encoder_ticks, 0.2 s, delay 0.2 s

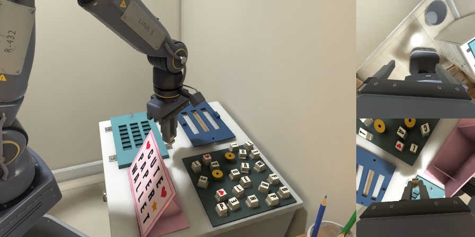R joints 17 17 -13 110 -20 45 -97, 364 -404 798, -1 0 -100, -99 16 1, 17. L joints -28 7 -9 107 -19 73 26, 368 168 958, 0 0 -100, 0 -100 0, 110. Torso joints 399. Base. Camera -94 -667 1226, 72 37 -58, 46 -89 -1
2246,2241,1900,3302,1824,2561,943,17,1724,2131,1941,3267,1837,2883,2340,110,399,0,0,2048

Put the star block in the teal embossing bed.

2212,2220,2009,3412,1731,2530,636,13,1724,2131,1941,3267,1837,2883,2340,110,399,0,0,2048
